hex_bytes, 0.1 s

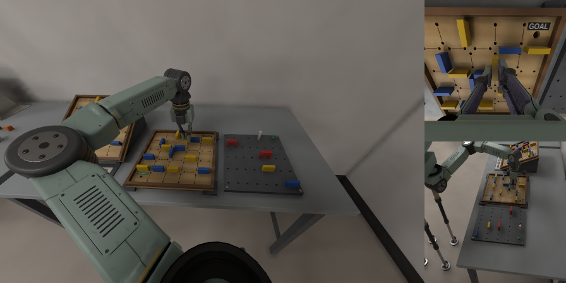R -116 421 501, 0 100 0, 100 0 -5, 11. Base. Camera 494, 0 67 74, 100 0 0

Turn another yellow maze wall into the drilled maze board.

7FC7FE85D800800800FF9800800800
